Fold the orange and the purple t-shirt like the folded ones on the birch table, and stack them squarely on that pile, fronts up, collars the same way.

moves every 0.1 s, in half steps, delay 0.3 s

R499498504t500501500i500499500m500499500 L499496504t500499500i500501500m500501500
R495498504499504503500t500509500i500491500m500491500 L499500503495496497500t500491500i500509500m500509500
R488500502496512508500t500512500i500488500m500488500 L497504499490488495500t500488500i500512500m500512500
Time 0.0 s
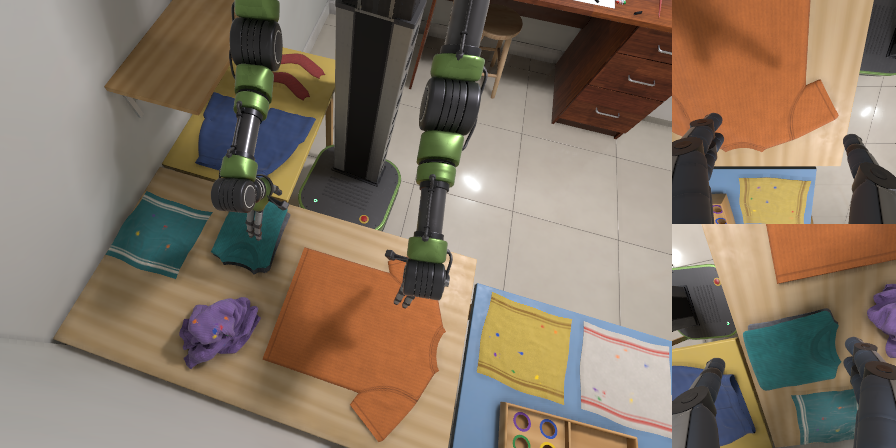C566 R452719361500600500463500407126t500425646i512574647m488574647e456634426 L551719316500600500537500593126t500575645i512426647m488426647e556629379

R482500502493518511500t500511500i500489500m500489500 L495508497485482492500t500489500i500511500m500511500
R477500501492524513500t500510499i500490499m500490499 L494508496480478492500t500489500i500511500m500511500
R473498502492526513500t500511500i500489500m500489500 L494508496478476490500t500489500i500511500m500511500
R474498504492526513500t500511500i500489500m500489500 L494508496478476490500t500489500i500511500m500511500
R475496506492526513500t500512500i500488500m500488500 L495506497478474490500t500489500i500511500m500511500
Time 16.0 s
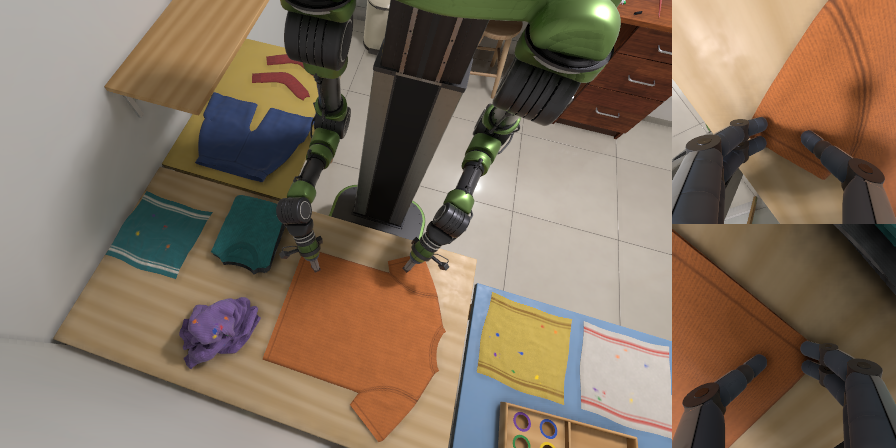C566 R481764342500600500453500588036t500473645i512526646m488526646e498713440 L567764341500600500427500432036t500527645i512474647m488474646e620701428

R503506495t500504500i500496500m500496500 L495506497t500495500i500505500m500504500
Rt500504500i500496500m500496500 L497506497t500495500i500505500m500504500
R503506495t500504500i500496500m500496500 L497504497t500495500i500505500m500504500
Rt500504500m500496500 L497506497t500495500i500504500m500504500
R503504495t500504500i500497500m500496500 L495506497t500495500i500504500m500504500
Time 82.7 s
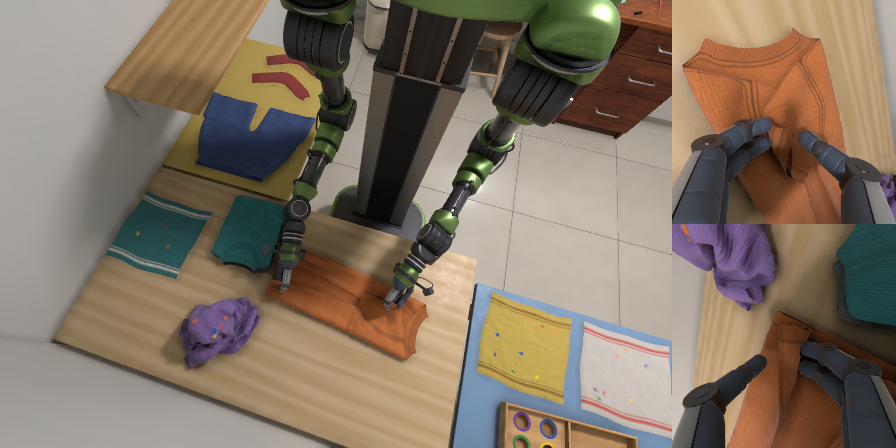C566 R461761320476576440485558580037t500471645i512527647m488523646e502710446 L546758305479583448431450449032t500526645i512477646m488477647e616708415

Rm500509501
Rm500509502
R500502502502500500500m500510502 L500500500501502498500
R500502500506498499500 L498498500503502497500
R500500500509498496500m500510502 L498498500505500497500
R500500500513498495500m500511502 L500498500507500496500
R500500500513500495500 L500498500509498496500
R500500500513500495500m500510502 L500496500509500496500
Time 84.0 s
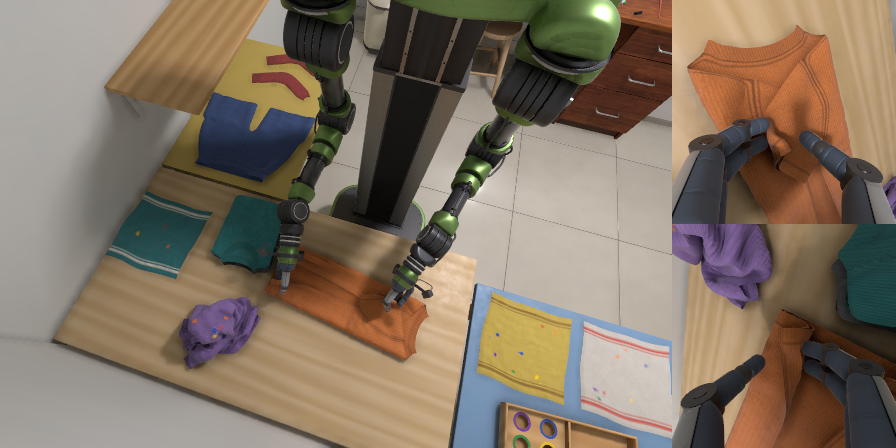C566 R461761320480584449487549586041t500471645i512528647m488529647e501711444 L546757305482587455428457445032t500525645i512476646m488476647e615709413

hold
Rm500503500
Rm500501500
hold
Rm500499500
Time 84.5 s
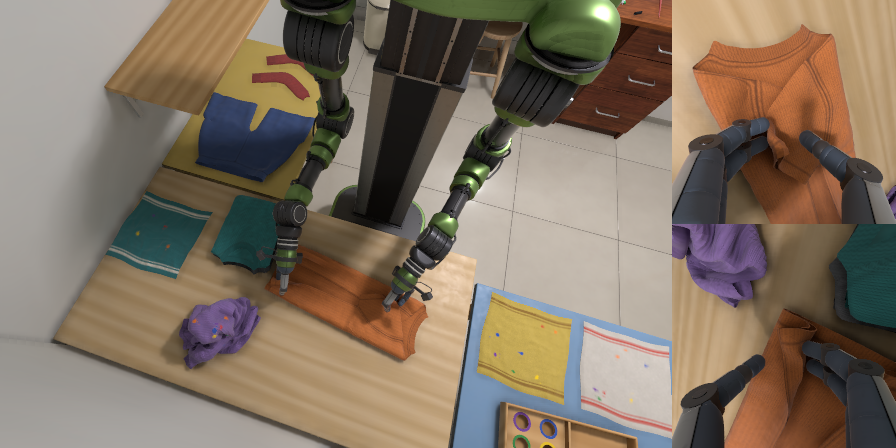C566 R461760320482588456489542590042t500471645i512528647m488532648e500712441 L546757305484590459428461443032t500525645i512476646m488476647e613710412

hold
Rm500498499
R500496502503500497500 L501498506
R503490505509502496500m500497499 L505498511
R503484505513504493500m500498500 L506498515
R503484505515504492500 L508498517
R501486504517504492500 L508496519
R499486502517504492500 L508494519
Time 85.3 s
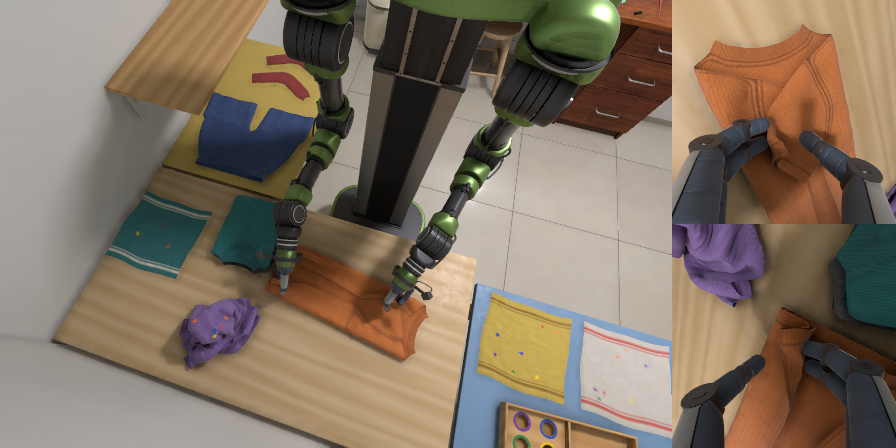C566 R461760320483589458489541591041t500471645i512528647m488530646e500712440 L546757306484590459428461443032t500525645i512476646m488476647e614710412

R498488500521504491500 L506492515
R495490497522504491500 L505492511
R490492492526504490500 L502492510502500500500
R485494487526502490500 L501492506503502497500
R479496482528502487500 L500488502505504497500
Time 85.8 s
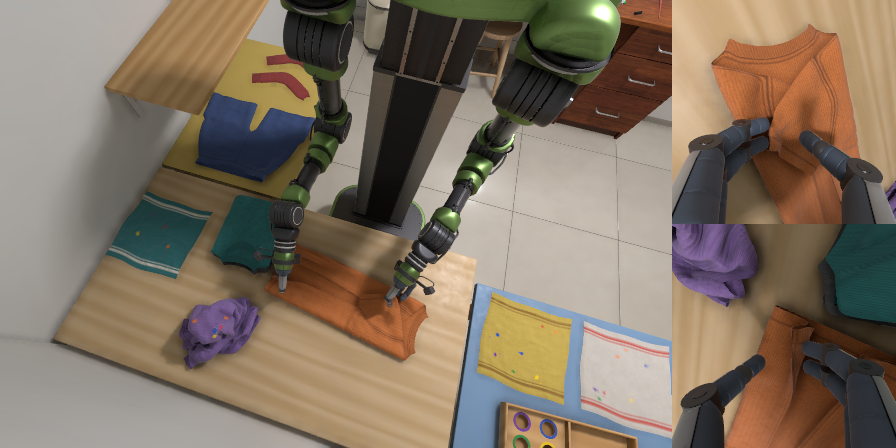C566 R462757321488594469494530595040t500471645i512528647m488528647e498714436 L548756309484590459428461443032t500525645i512476646m488476647e616708415

R475496479528502487500 L500482500507506494500
R472494478528502487500 L498478500509508494500
R472494478528502489500 L497476503511508493500
R475496481530502489500 L494472501511508493500
R480496484530502489500 L495470503511506493500
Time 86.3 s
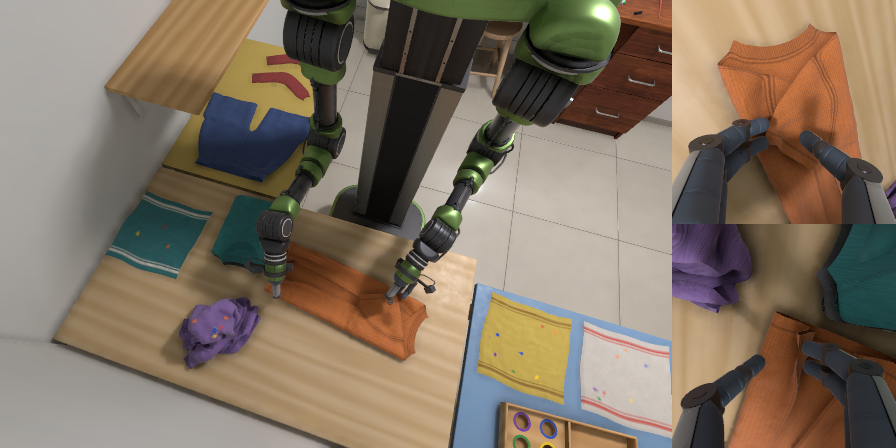C566 R459756319495599488498511599040t500471645i512528647m488528647e493716422 L548754310485591461426464444032t500525645i512476646m488476647e615708415

R488500491524502490500 L493470504509506494500
R493506496515502494500 L493468504509508494500
R499516502 L491470504511508493500
R501522504 L491470504511508493500
R503526505 L491472504508510492500
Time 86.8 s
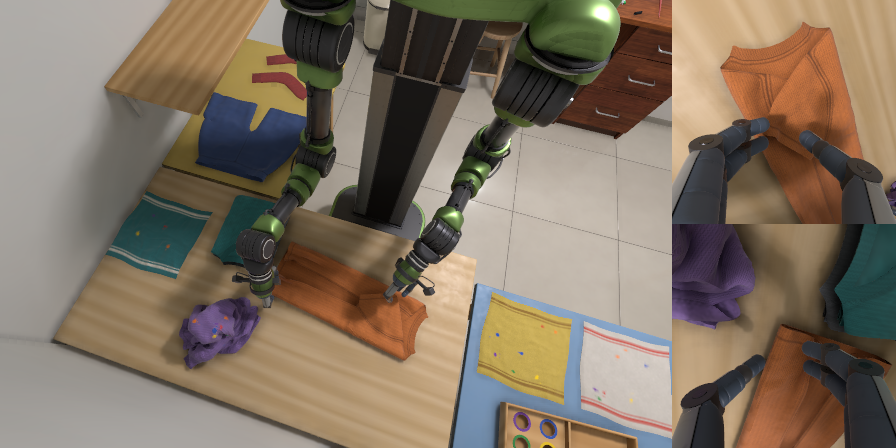C566 R454756315504599510499490600040t500471645i512528647m488528647e486715405 L547749311487594469421472445032t500525645i512476646m488476647e613710411

R503524505500500500500 L488474503506516492500
R504518507 L482474500504520493500
R505510511 L475476500503522493500
R506502517 L469474497503522495500
R509498521 L464474494503522495500
